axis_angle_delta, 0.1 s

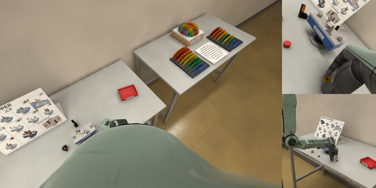R 420 179 19, 0 0 -100, 56 83 0, 13, tips 19 34 149, 21 78 150, 9 54 76, -13 51 67. Base. Camera 98 -10 988, 53 -8 -85, -15 -99 0

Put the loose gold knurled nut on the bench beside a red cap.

position: 0.0 0.0 0.6; gripper: 1.8; thumb: 0.0 -0.3 0.0; index: -0.1 0.3 0.0; middle: 0.0 0.0 0.0; ring: 0.0 -0.1 0.0
base: 0.0 0.0 0.0
